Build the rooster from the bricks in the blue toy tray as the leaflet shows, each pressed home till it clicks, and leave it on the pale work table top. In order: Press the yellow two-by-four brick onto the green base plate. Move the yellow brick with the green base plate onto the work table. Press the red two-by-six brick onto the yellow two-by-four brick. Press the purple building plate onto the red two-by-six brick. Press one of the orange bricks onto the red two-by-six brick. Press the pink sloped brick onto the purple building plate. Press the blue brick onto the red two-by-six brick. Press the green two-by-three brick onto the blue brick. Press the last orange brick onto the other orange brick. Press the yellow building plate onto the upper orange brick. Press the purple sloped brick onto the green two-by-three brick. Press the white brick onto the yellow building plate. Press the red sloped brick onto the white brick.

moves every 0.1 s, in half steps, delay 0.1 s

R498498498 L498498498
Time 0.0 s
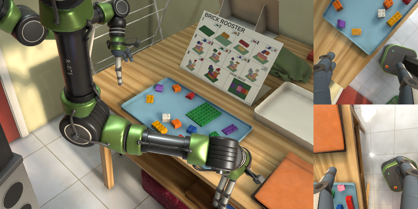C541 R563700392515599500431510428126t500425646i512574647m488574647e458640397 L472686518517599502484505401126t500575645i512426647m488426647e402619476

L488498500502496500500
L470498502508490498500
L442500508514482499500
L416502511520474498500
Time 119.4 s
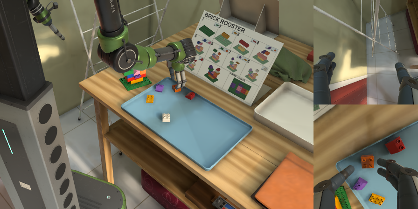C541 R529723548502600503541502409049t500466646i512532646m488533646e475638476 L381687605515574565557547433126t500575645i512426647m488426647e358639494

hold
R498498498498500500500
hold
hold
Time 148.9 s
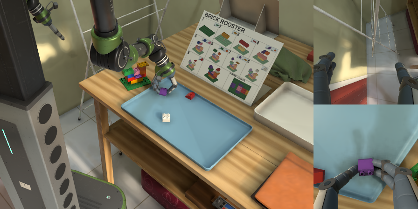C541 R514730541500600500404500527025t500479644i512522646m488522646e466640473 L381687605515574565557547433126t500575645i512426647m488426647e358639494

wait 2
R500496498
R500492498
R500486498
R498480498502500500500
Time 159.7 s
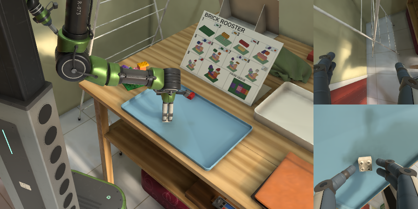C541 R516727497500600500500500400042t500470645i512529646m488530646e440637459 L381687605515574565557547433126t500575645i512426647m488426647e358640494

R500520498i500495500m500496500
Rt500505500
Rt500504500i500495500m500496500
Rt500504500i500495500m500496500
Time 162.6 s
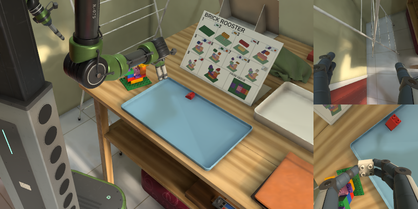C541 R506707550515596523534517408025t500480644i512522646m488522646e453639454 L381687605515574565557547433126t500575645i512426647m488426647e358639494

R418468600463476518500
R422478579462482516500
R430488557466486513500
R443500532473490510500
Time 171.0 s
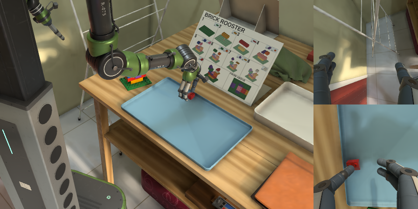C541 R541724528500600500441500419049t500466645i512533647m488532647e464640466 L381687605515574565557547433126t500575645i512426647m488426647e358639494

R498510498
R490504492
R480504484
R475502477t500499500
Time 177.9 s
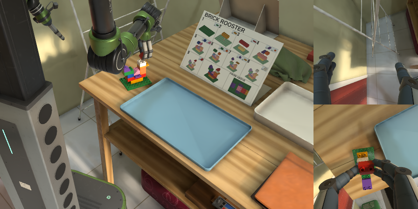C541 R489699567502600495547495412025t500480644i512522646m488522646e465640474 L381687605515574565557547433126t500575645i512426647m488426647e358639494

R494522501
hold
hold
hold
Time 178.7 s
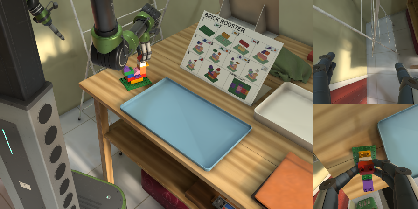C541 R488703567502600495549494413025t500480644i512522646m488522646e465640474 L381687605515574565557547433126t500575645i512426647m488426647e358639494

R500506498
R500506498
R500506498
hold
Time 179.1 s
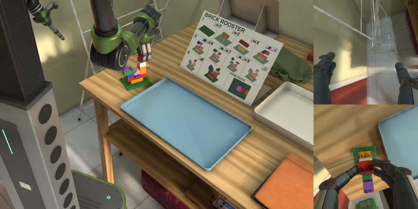C541 R488703567502600495549495413025t500480644i512522646m488522646e465640474 L381687605515574565557547433126t500575645i512426647m488426647e358639494

hold
R500500498
R500496498
R499496496502500500500
R499496496504500499500
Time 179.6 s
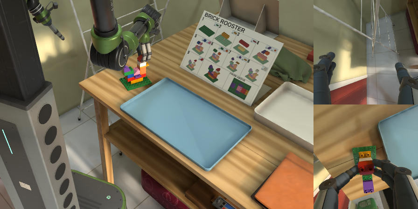C541 R488703568502600495549495413025t500479644i512522646m488522646e465640474 L381687605515574565557547433126t500575645i512426647m488426647e358640494

hold
R499500496
R499504496
R500506498
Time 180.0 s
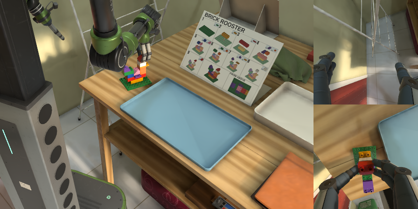C541 R488703567502600497549496413025t500479644i512522646m488522646e465640473 L381687605515574565557547433126t500575645i512426647m488426647e358639494

hold
R500504498
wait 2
R500510498505500503500
R502516498507500503500
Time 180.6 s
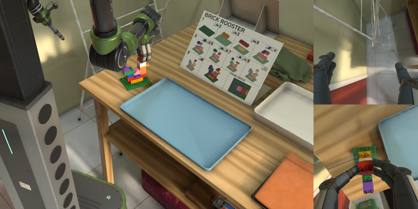C541 R488704567502600497549496413025t500479644i512522646m488522646e465640473 L381687605515574565557547433126t500575645i512426647m488426647e358639494

R501518496507500503500
R500520498
hold
hold
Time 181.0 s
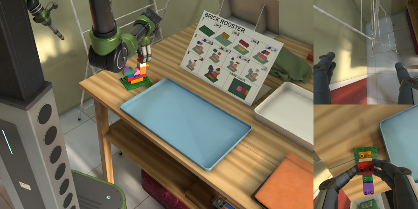C541 R488704567501600500549500413025t500479644i512521646m488521645e465640472 L381687605515574565558547433126t500575645i512426647m488426647e358639494

R500508498t500526488i500479493m500480493
R500502498
R500500498
hold
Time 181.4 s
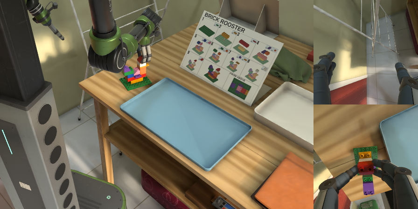C541 R488704567501600500549500413025t500479644i512521646m488522645e465640472 L381687605515574565557547433126t500575645i512426647m488426647e358640494

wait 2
R500500498t500520492i500484495m500484495
R500498498t500507498i500494499m500495499
R500496498t500499500i500501500m500501500
R500496498t500498500i500502500m500502500
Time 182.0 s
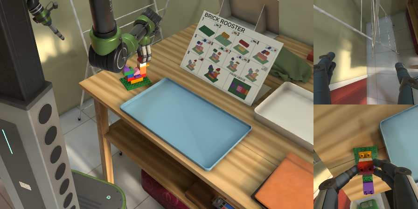C541 R488704567501600500549499413027t500478645i512522646m488523646e465640472 L381687605515574565557547433126t500575645i512426647m488426647e358640494

R500490498t500497500i500503500m500503500
R500484498t500497500i500504500m500504500
R501472496t500487500i500512500m500512500
R506462489502500500500t500479501i500520500m500520501
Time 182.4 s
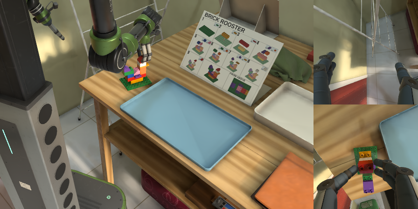C541 R488702567501600500549500413038t500473645i512528646m488528646e464640471 L381687605515574565557547433126t500575645i512426647m488426647e358639494

R520450467507500496500t500473501i500525500m500526501
R535442444511500494500t500472500i500528500m500528500
R551438420516500489500t500474500i500524500m500526500
R560440406520500486500t500479500i500523500m500519500
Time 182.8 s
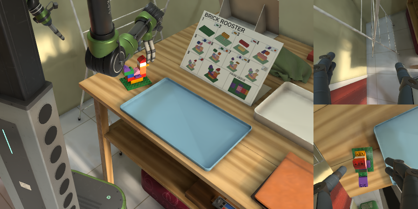C541 R493693560504600506549503413101t500440646i512558647m488559647e461640464 L381687605515574565557547433126t500575645i512426647m488426647e358639494

R565444399522500485500m500512500
R563448399522500485500t500492499i500509499m500508499
R557456409522500485500
R550464423521500483500
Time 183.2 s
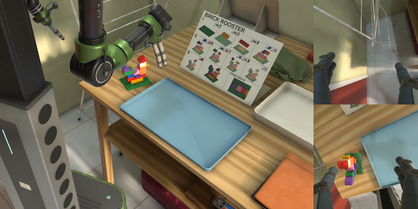C541 R504684544512598518549510414126t500426645i512573647m488573647e451639452 L381687605515574565557547433126t500575645i512426647m488426647e358639494

R537474441520500486500t500499500
R524482458516500489500
R514490477511500492500
hold
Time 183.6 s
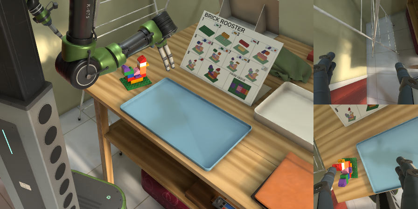C541 R509681537518594528550516415126t500425645i512574646m488573647e443637449 L381687605515574565557547433126t500575645i512426647m488426647e358639494

hold
hold
hold
hold
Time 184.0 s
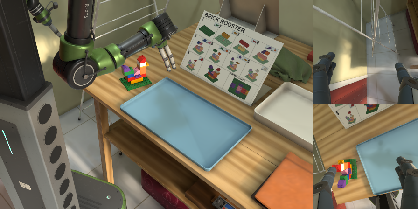C541 R509681536519594529550516415126t500425645i512574646m488573647e443637448 L381687605515574565557547433126t500575645i512426647m488426647e358639494

hold
R499498496
hold
hold
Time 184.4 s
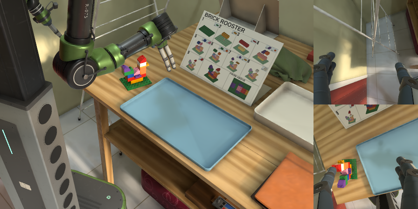C541 R509681536519594529550516415126t500425645i512574646m488573647e443637448 L381687605515574565557547433126t500575645i512426647m488426647e358639494

hold
hold
hold
hold
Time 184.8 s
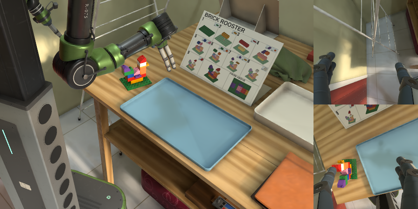C541 R509681536519594529550516415126t500425645i512574646m488573647e443637448 L381687605515574565557547433126t500575645i512426647m488426647e358639494

done
